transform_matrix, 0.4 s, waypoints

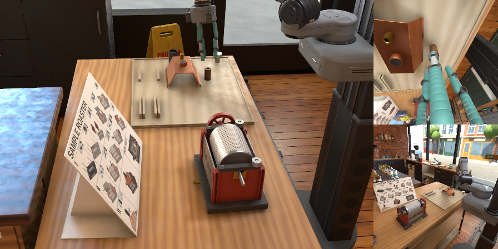R 462 -249 112, -10 29 -95, -68 -72 -15, 52. Base. Camera 741 1432 877, -10 -83 -54, -99 11 2
matrix: 0.730 -0.677 -0.096 0.462 -0.631 -0.721 0.287 -0.249 -0.263 -0.149 -0.953 0.112; gripper: 0.052
base: 0.000 0.000 0.000

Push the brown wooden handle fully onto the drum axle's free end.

matrix: 0.737 -0.669 -0.091 0.462 -0.624 -0.727 0.287 -0.255 -0.258 -0.155 -0.953 0.100
